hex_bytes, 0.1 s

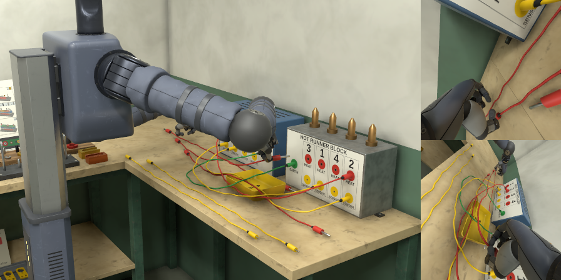R 171 552 1583, 36 93 7, -23 2 97, 0, tips 17 38 107, 19 52 108, 7 44 67, -10 42 60, -22 40 54. L -109 647 2190, -28 86 44, -84 0 -54, 7, tips 18 -31 107, 18 -63 108, 6 -43 74, -10 -40 66, -22 -39 60. Base. Camera 1542, 0 29 96, 100 0 0

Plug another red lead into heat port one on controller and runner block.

8207288477C479C7ADFEB8008008008008008008008007EB800800800800800800800800800800800800EB9800800800800800800800800800800800800800800800800800800
